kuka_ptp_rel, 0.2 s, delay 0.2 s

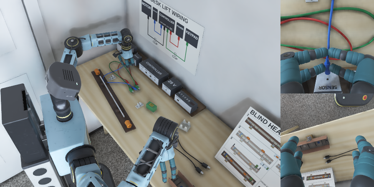R joints -10 115 42 111 126 -106 -52, 356 -315 199, 0 0 -100, -1 100 0, 112, tips 19 -66 131, 19 66 131, -19 66 131, -19 -66 131. L joints 123 68 -124 78 -77 92 108, 478 477 24, -5 -1 -100, -21 98 0, 0, tips 19 8 107, 19 -6 107, -19 -11 108, -19 12 109. Torso joints 461. Base. Camera 87 -782 1142, 25 65 -72, 93 -36 0

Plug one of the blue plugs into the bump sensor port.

L: PTP_REL {A1 -0.49, A2 -1.21, A3 0.10, A4 -1.66, A5 0.74, A6 0.47, A7 0.46}
L: SET_index({index_x 0.0, index_y -1.5, index_z 0.8})
